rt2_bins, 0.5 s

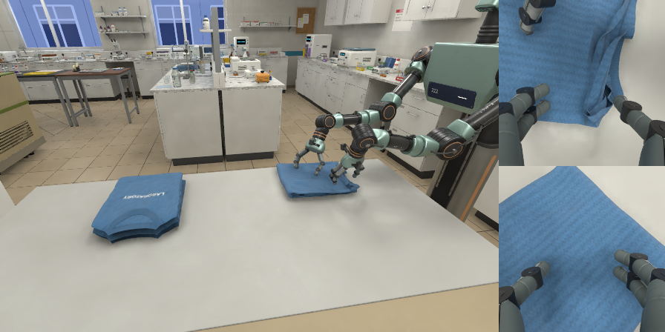R 707 -28 849, 43 37 -82, 73 -68 7, 80, tips 0 -49 146, 12 48 147, -12 48 147. L 586 99 867, -5 -35 -94, -99 -10 9, 80, tips 0 49 145, 12 -48 147, -12 -48 147. Base. Camera 1102 918 1412, -12 -87 -48, -99 14 -1

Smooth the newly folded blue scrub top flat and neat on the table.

0 129 128 109 128 129 127 93 128 128 128 128 128 128 128 128 128 112 134 110 132 135 107 94 128 128 128 128 128 128 128 128 128 128 128 128
